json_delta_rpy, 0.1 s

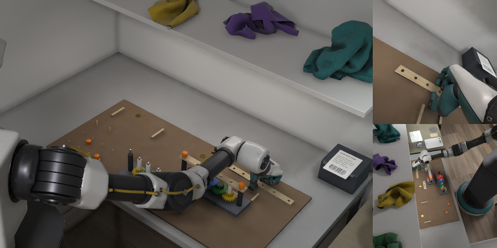R 562 -614 4, 6 8 -99, 82 -57 1, 8, tips 17 30 106, 18 63 108, 6 44 68, -10 40 61, -21 40 55. Base. Camera -861 -511 1263, 80 7 -60, 13 -99 5

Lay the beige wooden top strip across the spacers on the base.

{"arm": {"position": {"x": 0.1, "y": 0.3, "z": 4.2}, "grip": 0.00, "middle": {"middle_x": 0.0, "middle_y": 0.0, "middle_z": -1.0}, "ring": {"ring_x": 0.1, "ring_y": 0.4, "ring_z": -1.5}}}
